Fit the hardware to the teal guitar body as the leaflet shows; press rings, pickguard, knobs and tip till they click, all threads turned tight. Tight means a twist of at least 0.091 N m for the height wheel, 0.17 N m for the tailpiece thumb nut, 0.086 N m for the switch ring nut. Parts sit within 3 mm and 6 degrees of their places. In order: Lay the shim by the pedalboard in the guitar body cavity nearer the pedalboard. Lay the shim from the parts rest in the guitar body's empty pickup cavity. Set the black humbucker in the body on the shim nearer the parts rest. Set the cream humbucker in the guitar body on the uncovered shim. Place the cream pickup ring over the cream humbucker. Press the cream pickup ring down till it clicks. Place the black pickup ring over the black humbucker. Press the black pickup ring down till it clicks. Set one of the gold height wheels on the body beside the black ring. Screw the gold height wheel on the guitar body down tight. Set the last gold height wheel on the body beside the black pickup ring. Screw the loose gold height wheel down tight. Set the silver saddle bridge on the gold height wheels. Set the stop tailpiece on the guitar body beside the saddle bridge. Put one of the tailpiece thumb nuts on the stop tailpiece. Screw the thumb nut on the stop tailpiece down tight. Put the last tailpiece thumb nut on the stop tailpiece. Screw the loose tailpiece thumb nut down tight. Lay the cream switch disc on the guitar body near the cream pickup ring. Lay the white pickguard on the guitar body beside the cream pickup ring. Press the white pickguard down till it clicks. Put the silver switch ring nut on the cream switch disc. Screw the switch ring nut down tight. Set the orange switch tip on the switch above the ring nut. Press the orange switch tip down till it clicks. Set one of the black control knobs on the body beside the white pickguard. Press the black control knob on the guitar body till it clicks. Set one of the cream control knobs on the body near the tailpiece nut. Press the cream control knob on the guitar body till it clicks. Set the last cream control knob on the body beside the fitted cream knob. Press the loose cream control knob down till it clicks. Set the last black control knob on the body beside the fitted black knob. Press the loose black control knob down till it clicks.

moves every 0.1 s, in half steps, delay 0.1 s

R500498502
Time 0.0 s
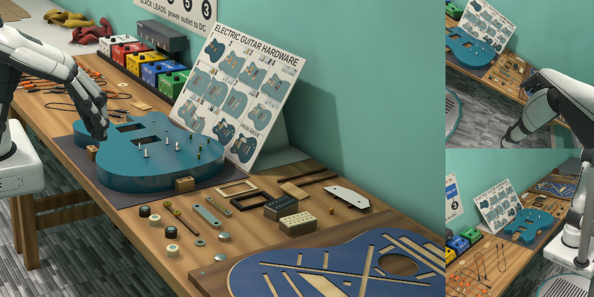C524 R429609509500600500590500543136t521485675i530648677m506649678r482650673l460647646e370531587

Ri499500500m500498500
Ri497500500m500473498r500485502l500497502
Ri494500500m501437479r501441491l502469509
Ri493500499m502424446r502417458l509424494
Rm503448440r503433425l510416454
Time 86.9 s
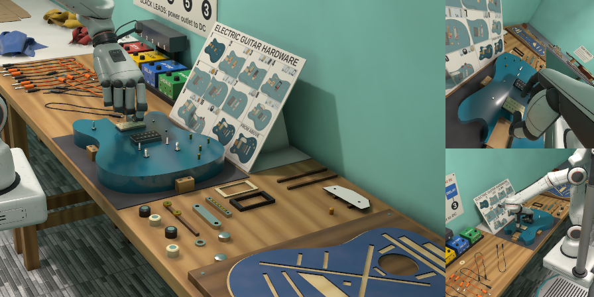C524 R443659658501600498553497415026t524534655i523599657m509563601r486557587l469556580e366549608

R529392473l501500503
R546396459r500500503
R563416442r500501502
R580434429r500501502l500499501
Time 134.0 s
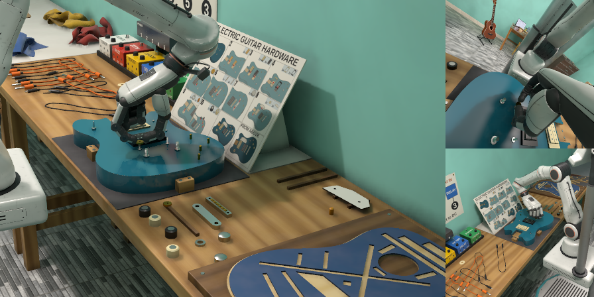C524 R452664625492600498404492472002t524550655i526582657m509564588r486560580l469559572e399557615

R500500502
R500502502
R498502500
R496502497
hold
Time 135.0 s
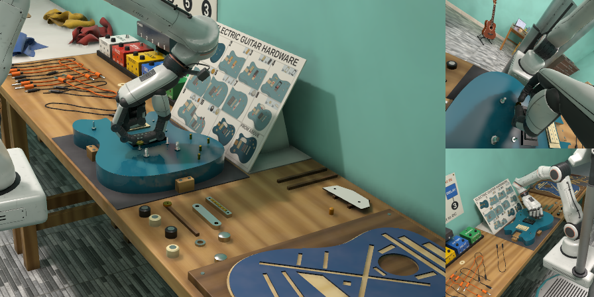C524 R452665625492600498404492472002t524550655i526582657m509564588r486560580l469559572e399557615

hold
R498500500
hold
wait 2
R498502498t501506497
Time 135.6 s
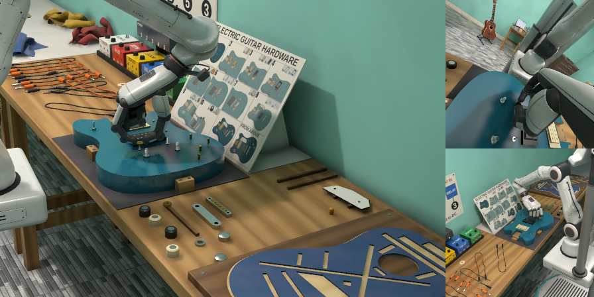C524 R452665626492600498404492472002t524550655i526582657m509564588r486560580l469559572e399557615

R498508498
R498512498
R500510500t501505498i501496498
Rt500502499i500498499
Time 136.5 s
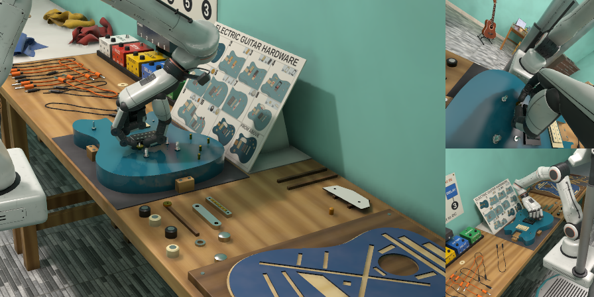C524 R452667626492600498404492472005t524547654i526584657m509564588r486560580l469559572e400558616

Rm500498510r500499505l500499505
R498500500m500497511r501496507l501496506
R497504504501500496500i500500499m500499510r500498508l501498507
R495508507503500492500r500499506l500500504
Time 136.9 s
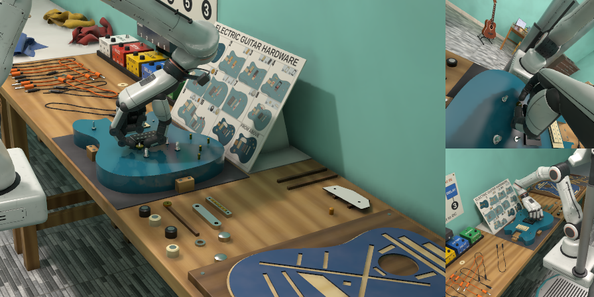C524 R452668626494600498404493472006t524546654i525587657m509561601r486557588l469555579e400558615

R494504509503500492500r500501505l500501504
R494500511t500501500m499501502r500500503
R497498508r500500503l501500502
Rl501499501
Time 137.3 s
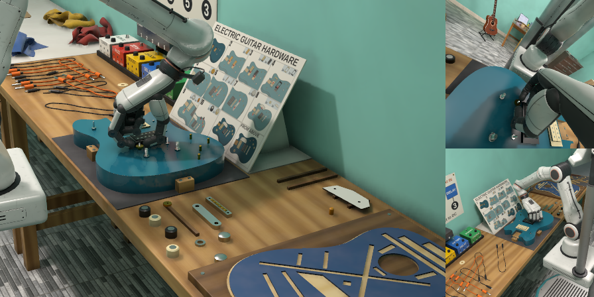C524 R452669628497600499404497472006t524547654i525587656m509562604r486557593l469556583e398557616

R498498500m500500501l501499501
hold
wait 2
R485498491
R475498481
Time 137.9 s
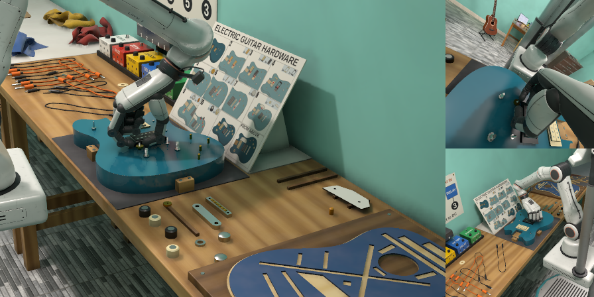C524 R451669628497600499404497472006t524547654i525587656m509562605r486557594l470555584e397556615

R487498461
R507500448
R529504473t505509498
R542504514t504509498
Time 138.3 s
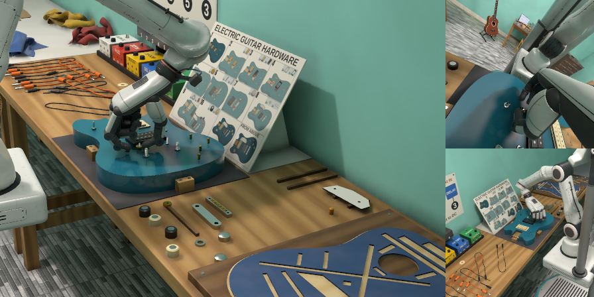C524 R452668621497600500404497472007t524546654i525587656m509562605r486557594l470555584e397556613

R525500543t501502500i500499500
R492500545498500500500t499499501
R463500524
R455500492i500494499
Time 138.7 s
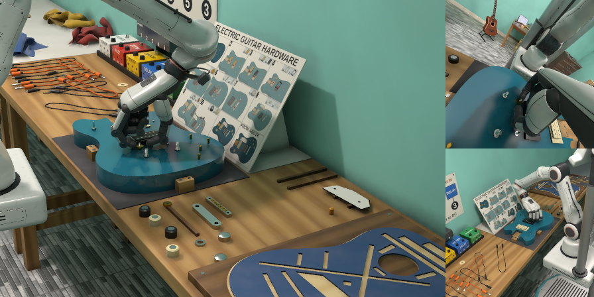C524 R452669628496600499404496472006t524548655i525588657m509562605r486557594l470555584e399557616

R475498457t500499500i500498500
R504498444i500499500
R530502471t505508498
R542502516t504509497
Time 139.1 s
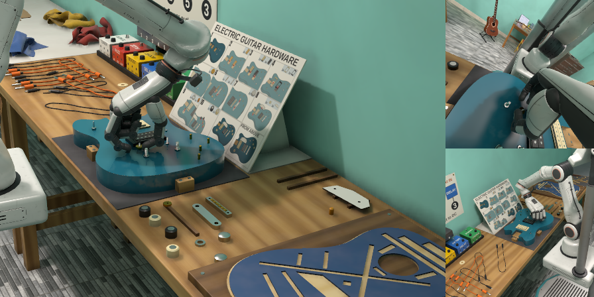C524 R452668621497600500404497472007t524545655i525587657m509562605r486557594l470555584e397556613

R525500543t501502499
R492500543
R463500524
R455500492i500494498
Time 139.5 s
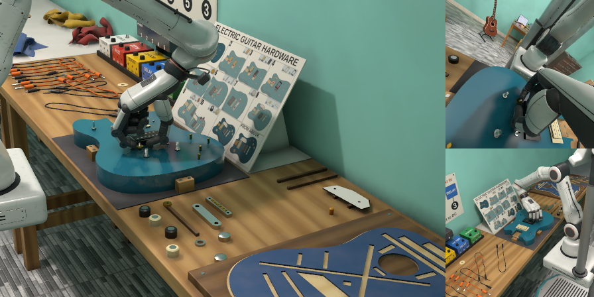C524 R452669628496600499404496472006t525547654i525588657m509562605r486557594l470555584e399557616

R473498457i500498499
R504498444t501502500
R530504471t504508499
R542504516t503508499
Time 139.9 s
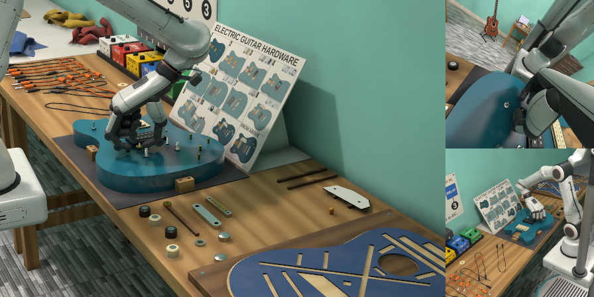C524 R452668621497600500404497472007t524546655i525586657m509562605r486557594l470555584e398556613

R523500543t500502499i500501500
R490500543t500499500i500501500
R465500524i500496499
R457500490i500494499
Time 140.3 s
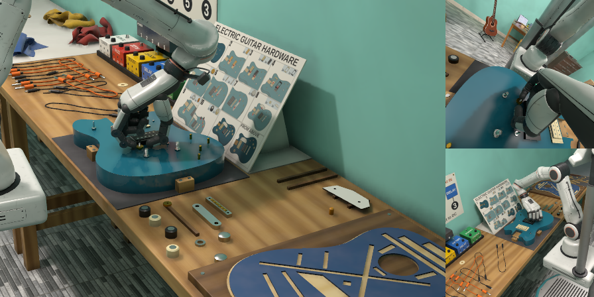C524 R452669628496600499404496472006t525547655i525588657m509562605r486557594l470555584e399557616

R473498457i500497500
R502498445t501502499i500499500
R530502471t504508498
R542502514t503509498
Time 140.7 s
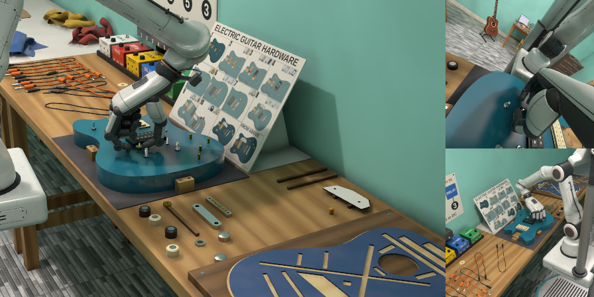C524 R452668621497600499404497472007t524545655i525586657m509562605r486557594l470555584e397556613

R525500543t501502500
R492500545t500499500
R463500524
R455502490t499499500
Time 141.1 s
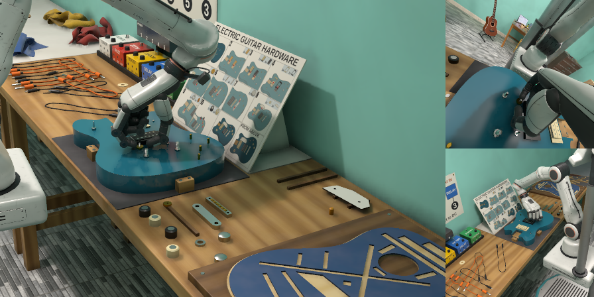C524 R452668628496600499404496472006t525547655i525588657m509562605r486557594l470555584e399557616

R473500457
R504498446
R530502471t505508498
R542504514t504508498
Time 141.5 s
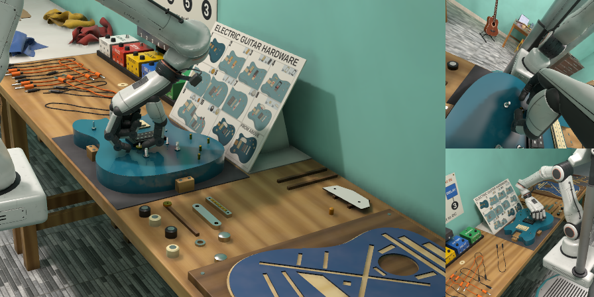C524 R452668621497600499404497472007t524546655i525587657m509562605r486557594l470555584e397556613

R523500543t501502500
R494500546
R478500531t499499500
R478502508i500495498
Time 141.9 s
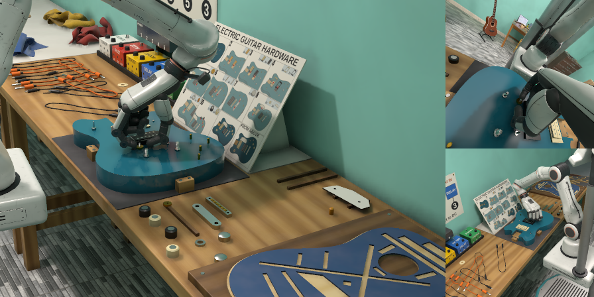C524 R453669628496600498404496472006t525548655i525588657m509562605r486557594l470555584e400558616

R485500495i500497499
hold
hold
R498498500i500501500
hold
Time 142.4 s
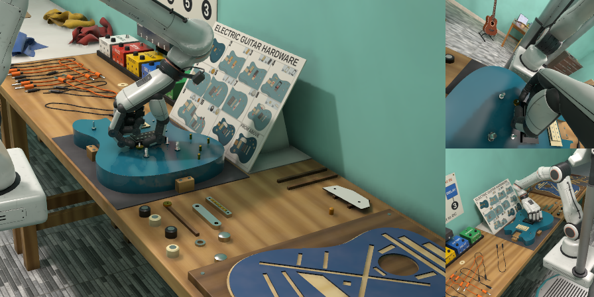C524 R451668628496600499404496473006t524547654i525587656m509562605r486557594l470555584e398557616

hold
hold
R498498498
Ri500499500
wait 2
R485500493
R475500483
R485498461
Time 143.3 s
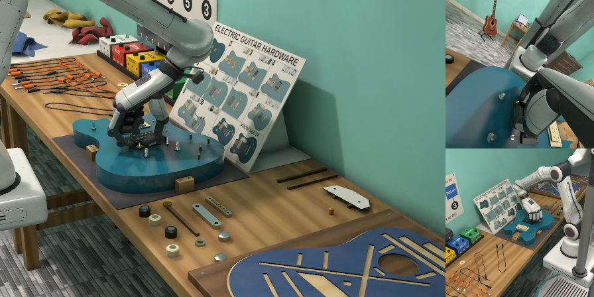C524 R450669627497600499404496472007t524545655i525587657m509562605r486557594l470555584e396556615

R505500446
R530504471t506508499
R542504516t505509499
R525500543t501502500
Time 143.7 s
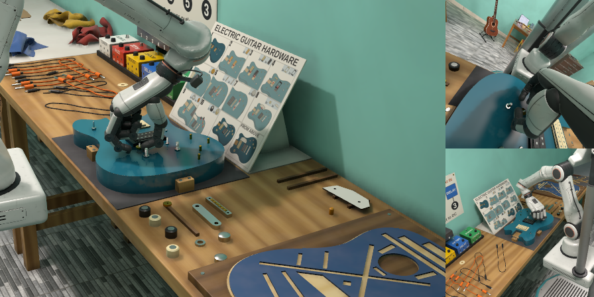C524 R453668621496600500404496473006t525547655i525587657m509562605r486557594l470555584e400557614

R492500545t499499500
R465500524
R457502492
R475498457
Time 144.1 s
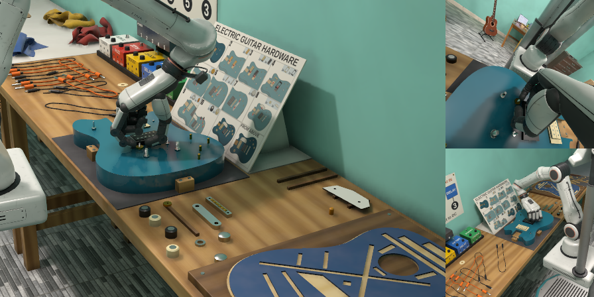C524 R451669628496600499404496472006t524547655i525587657m509562605r486557594l470555584e396556615

R502498443
R530504469t505507499
R542504516t504508499
R525500543t501502500
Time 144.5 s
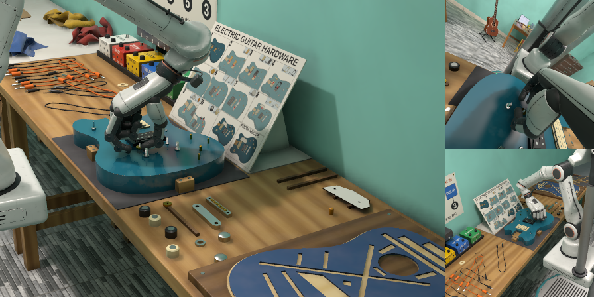C524 R453668622497600500404497473006t525547655i525587657m509562605r486557594l470555584e400557614

R490500545
R463500524t499499500
R455502492t499499500
R475498457
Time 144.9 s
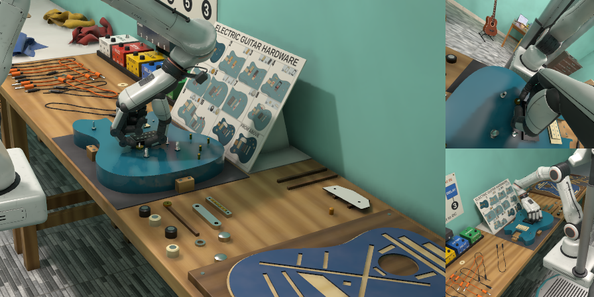C524 R451669628496600499404496472006t525547655i525587657m509562605r486557594l470555584e396556615

R504498444
R530504469t505508498
R542506514t504508498
R523500543t501502499
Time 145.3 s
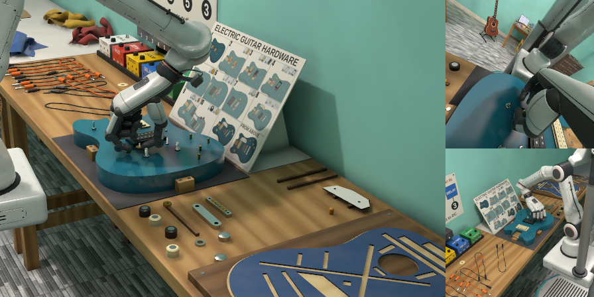C524 R453668622496600500404496473006t524547655i525587657m509562605r486557594l470555584e400557614

R490498545t500499500
R463500524
R457502490i500496499
R475498457i500499500
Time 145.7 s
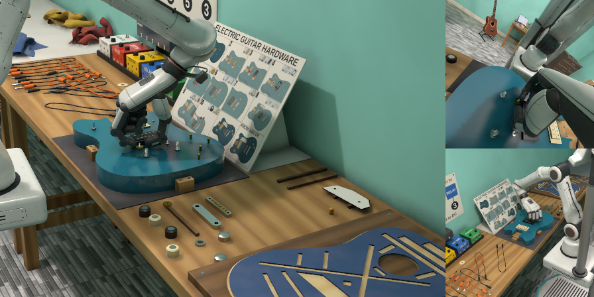C524 R451669628496600498404496472006t525547654i525587657m509562605r486557594l470555584e396556615

R502498445
R530504471t505507499
R542504514t503508499
R525500543t501502500
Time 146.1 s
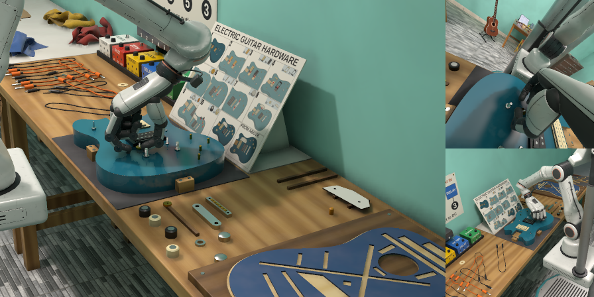C524 R454668622497600500404497473006t525547655i525587657m509562605r486557594l470555584e400557614

R492500545t499500500
R478500531t499499500
R479502506i500495499
R485500495
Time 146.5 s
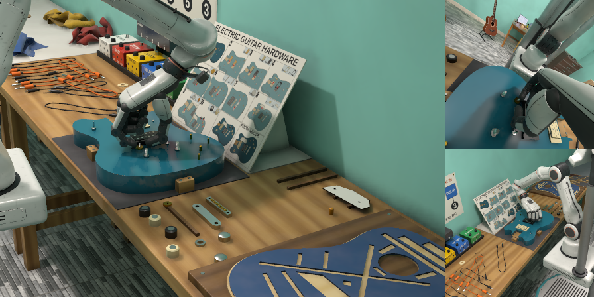C524 R453668628497600498404496472005t524547655i526586656m509562605r486557594l470555584e399557616

hold
Ri499500500
Ri500501500
R496498497
R485498493
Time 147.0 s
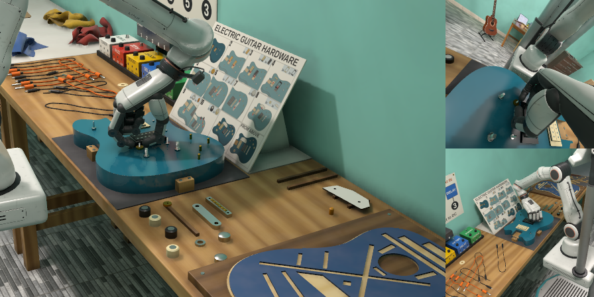C524 R451668628496600499404496473005t524547655i525587657m509562605r486557594l470555584e398557616

R475498483
R487498461
R505500446
R532506471t507508498
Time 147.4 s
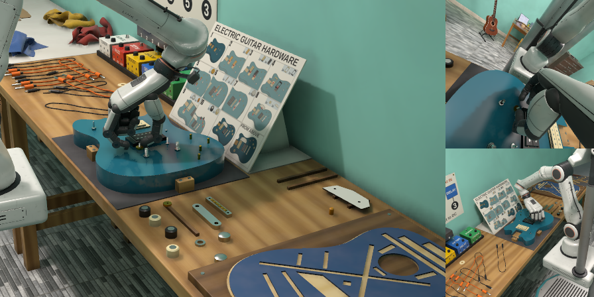C524 R450668622497600499404497472014t520539656i525587657m509562605r486557594l470555584e395555613

R542506514t506510497
R525500543t501502499
R492500543t499499501
R463498526i500496500
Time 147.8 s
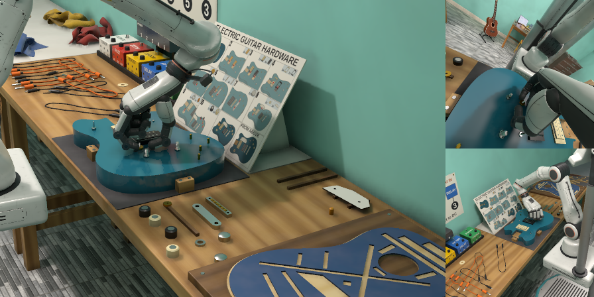C524 R454668627496600499404496473007t525548654i525590657m509562605r486557594l470555584e400558616

R455500492i500495499
R473500457i500498500
R502500443
R530504471t506507498
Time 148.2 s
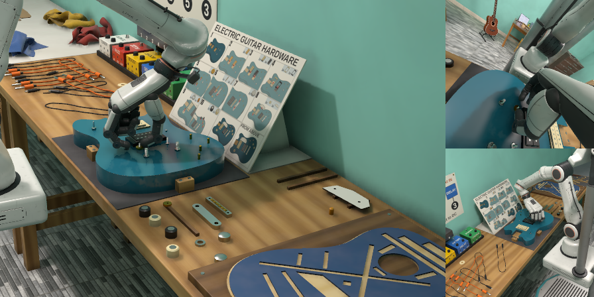C524 R450668622497600499404497472012t521540656i525586657m509562605r486557594l470555584e395555613

R542504514t505509498i500500499
R525500543t501502499
R490500543t499500500
R463500528
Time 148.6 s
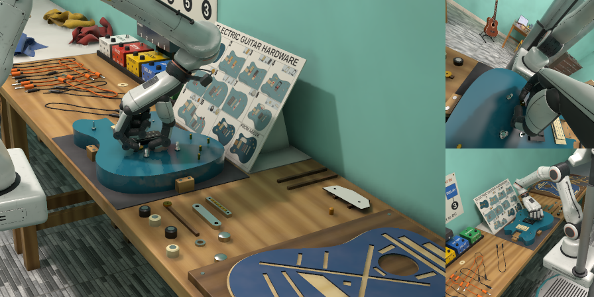C524 R454668627496600499404496473007t525548654i525590657m509562605r486557594l470555584e400558616

R455500492i500495500
R473498457t500499500i500498500
R500498443i500499500
R520504457t507507499
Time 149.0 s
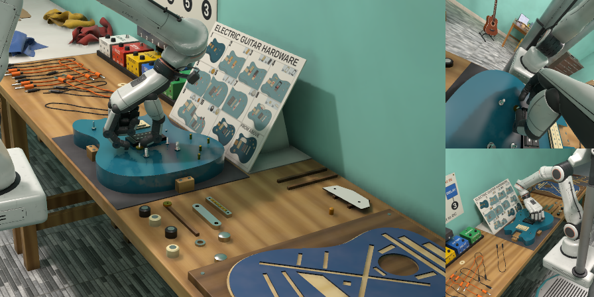C524 R450668623497600500404497472013t514539656i525586657m509562605r486557594l470555584e395555614

R528504481498498502500t513510498i500501500
R516498511497484508500t505506499
R504492521496468513500t500501500
R494496521496464509500t498499500
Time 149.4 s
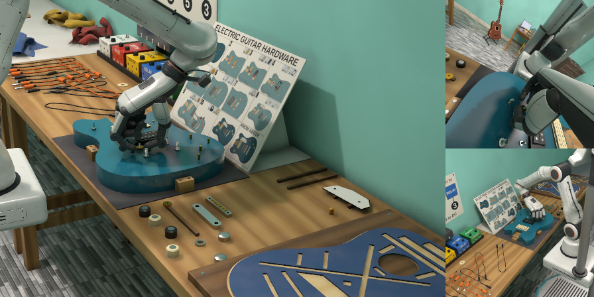C524 R453668622492600497408491461004t526549654i525587657m509562605r486557594l470555584e400558616

R493498517497470504500t498498500
R494498509498484500500
hold
hold
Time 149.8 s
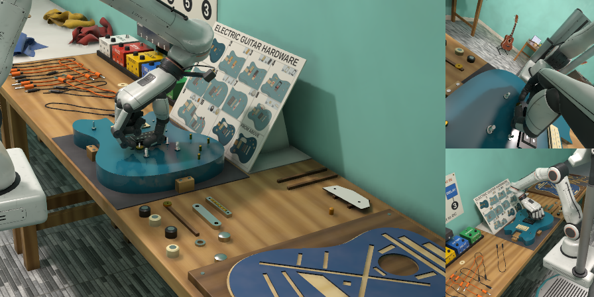C524 R452668625491599494415489449006t524547654i525587657m509562605r486557594l470555584e399558618

Rt500503500i500497500
Rt500505500i500495500
Ri500495500
Rt500499500i501495500
Ri501495500
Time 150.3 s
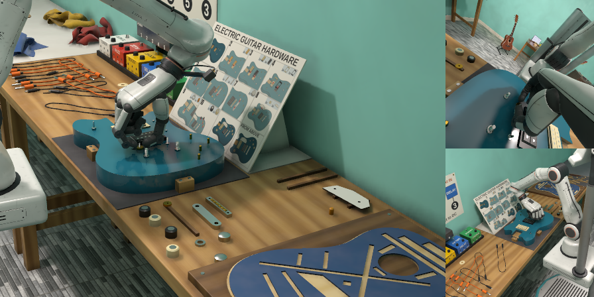C524 R452667625491599495415489449001t524549655i526583657m509562605r486557594l470555584e399558618

Rt500499500i500499500
Rt501509496i501492495m500500498r500500498l500501498
Rt502519491i503483489m500500495r500500496l501500496
Rt503526486i505477484r500500496l501501496
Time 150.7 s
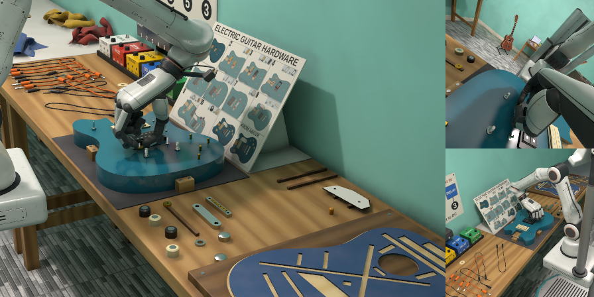C524 R452668625491599494415489449001t524549654i526581657m509562604r486557593l470556583e399558618

Rm500500495r500500496l501501496
Rt504527486i506475484m500500496r500500496l501501496
Rm500500496r500500496
Rm500500496r500501496l500501497
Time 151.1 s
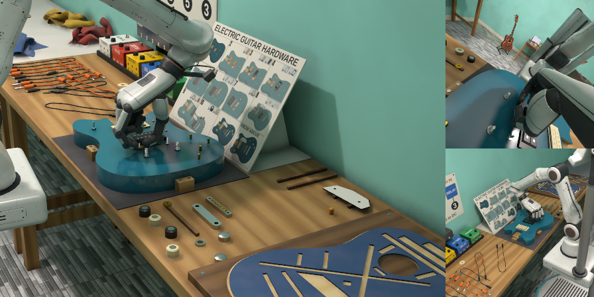C524 R452667625491599495415489449001t524549655i526581658m509562597r486557587l470557578e399558618

Rt504526486m500500496r499501496l500501497
Rm500500496r499501496l500501497
Rm500501496r499501497l500501497
R498500500500504500500
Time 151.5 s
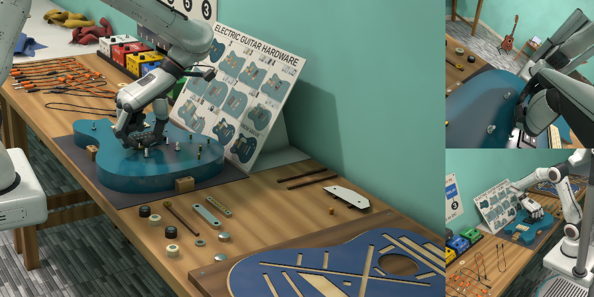C524 R452667625491599495415489449001t524549655i525581658m509562592r486558582l470558574e399558618

R500500500500510500500m500502498r500502498l500501499
R500500500500520500500
R500500500500528500500
R500500500500534500500m500500499r499502499
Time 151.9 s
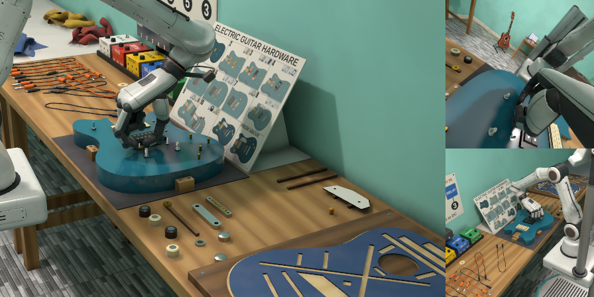C524 R452667625490599495410489458002t523549655i525581658m509564589r486560580l469559572e401558617

R500500500502536500500
R500500500502536500500
R500500498500534500500
R498500498500534500500
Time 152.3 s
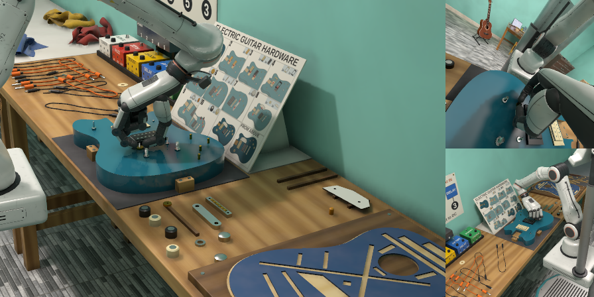C524 R452668625489599498402489483001t522550655i525581658m509564589r485561580l469559572e403559614

R498500498500536500500
R498500498502536500500
R501500496502534498500
R500498498500534498500
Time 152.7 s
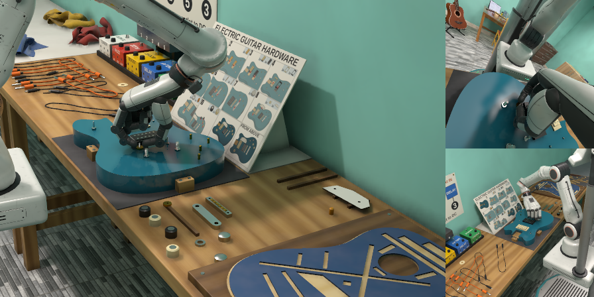C524 R452668625489599501401489509001t520550655i525581658m509564589r485561580l469559572e403559611

R500498498500536500500
R500498498502536500500
R500498498502534500500t511525486
R500498498500532498500
